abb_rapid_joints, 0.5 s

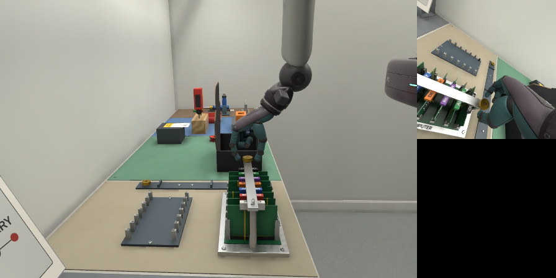R joints 14 54 -9 125 -24 -37 13, 446 -109 122, 0 0 -100, 100 -9 0, 22, tips 15 22 124, 15 73 125, 7 44 73, -10 40 65, -21 39 59. Torso joints 906. Base. Camera 410 644 385, 18 -95 -27, -98 -17 -3
MoveAbsJ [13.9,53.7,-9.1,124.6,-24.3,-37.4,12.9], vmax, fine, tool0;
g_MoveTo 21.6;
Set_thumb [15.1,21.6,124.4];
Set_index [14.9,72.7,125.0];
Set_middle [6.7,43.6,73.3];
Set_ring [-9.6,40.3,65.1];
Set_little [-21.3,39.4,58.6];
Set_torso [906.2];
Set_base [0.0,0.0,0.0];

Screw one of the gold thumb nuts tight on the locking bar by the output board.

g_MoveTo 12.8;
Set_thumb [15.2,28.8,124.2];
Set_index [15.2,65.9,125.4];
Set_middle [6.6,43.9,74.5];
Set_ring [-9.6,40.5,66.6];
Set_little [-21.1,39.6,58.6];
Set_base [0.0,0.1,0.0];
